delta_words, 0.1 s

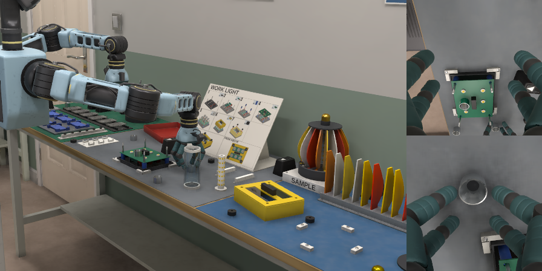R -40 578 1770, 0 100 0, -85 0 -52, 34, tips 19 -25 131, 19 25 131, -19 25 131, -19 -25 131. L -319 416 1993, 0 100 0, 80 0 60, 80, tips 19 48 131, 19 -48 131, -19 -48 131, -19 48 131. Base. Camera 604, 1 26 97, 100 -2 0

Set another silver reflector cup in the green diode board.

R down 7 tipaway 0 close 1t500500500i500500500m500500500r500500500 L right 0 open 1t500500500i500500500m500500500r500500500 B500500500
